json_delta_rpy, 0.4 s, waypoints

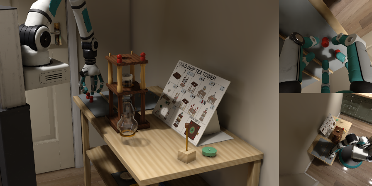R 449 207 73, -1 0 -100, 38 93 0, 56, tips 0 -36 146, 34 -11 147, 21 29 146, -21 29 146, -35 -11 146. Base. Camera -581 -1522 715, 59 75 -31, 79 -62 0

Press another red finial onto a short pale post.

{"arm": {"position": {"x": -0.7, "y": -0.7, "z": -8.0}, "rotation": {"roll": -0.4, "pitch": -0.3, "yaw": 0.4}, "thumb": {"thumb_x": 0.0, "thumb_y": 0.6, "thumb_z": 0.2}, "index": {"index_x": -0.3, "index_y": -0.4, "index_z": -0.4}, "middle": {"middle_x": 0.1, "middle_y": 0.0, "middle_z": -0.1}, "ring": {"ring_x": 0.3, "ring_y": 0.2, "ring_z": 0.1}, "little": {"little_x": 0.3, "little_y": -0.2, "little_z": -0.2}}}
